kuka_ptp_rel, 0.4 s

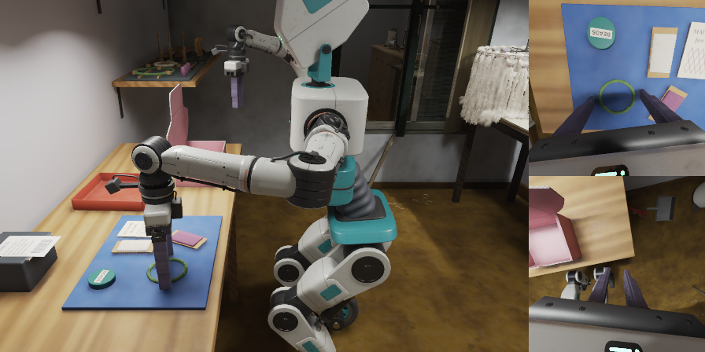R joints 141 62 -111 110 -60 105 -118, 363 -307 990, 0 0 -100, -25 -97 0, 30. L joints 121 84 -116 95 -86 95 -154, 395 512 826, 0 0 -100, 27 -96 0, 106. Torso joints 217. Base. Camera 119 1189 1351, 8 -91 -40, -100 -9 0

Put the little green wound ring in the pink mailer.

R: PTP_REL {A1 -0.08, A2 -0.24, A3 0.00, A4 -0.17, A5 0.03, A6 -0.04, A7 0.02}
L: PTP_REL {A1 -1.19, A2 -0.02, A3 -0.45, A4 -0.04, A5 -0.19, A6 -1.56, A7 -0.06}
